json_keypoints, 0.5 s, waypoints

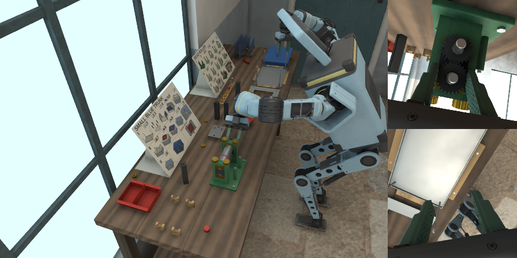R 381 -393 205, 0 0 -100, -75 -67 -1, 52. L 459 450 107, -1 84 -54, -100 -1 0, 37. Base. Camera 133 1520 1083, 34 -70 -62, -92 -38 -7
{"right": {"points": [380.7, -393.1, 324.7, 408.1, -368.6, 204.9, 354.2, -416.7, 204.5]}, "left": {"points": [460.1, 348.6, 171.4, 430.3, 449.3, 106.6, 487.8, 449.9, 106.6]}, "base": [0.0, 0.0, 0.000]}

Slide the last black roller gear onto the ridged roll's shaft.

{"right": {"points": [380.7, -393.1, 324.6, 408.1, -368.6, 204.8, 354.2, -416.7, 204.4]}, "left": {"points": [460.0, 351.1, 171.4, 435.9, 451.8, 106.6, 481.7, 452.4, 106.6]}, "base": [0.0, 0.1, 0.000]}
